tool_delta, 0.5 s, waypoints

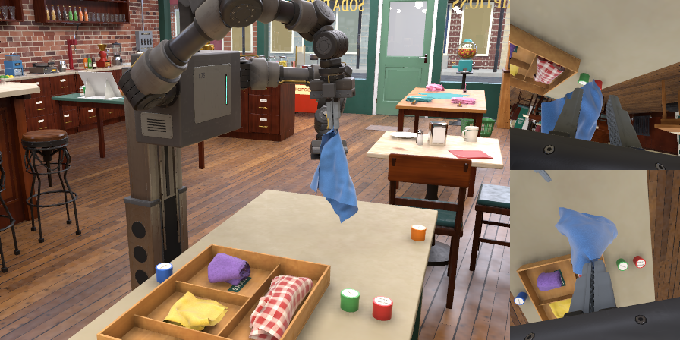R 212 242 1344, 8 100 -1, 92 -8 -39, 2. L 236 434 1504, 2 71 -71, 100 0 4, 30. Base. Camera 657, 0 26 96, 100 0 0

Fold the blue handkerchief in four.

R500500500500500500499 L500500500 B500500500
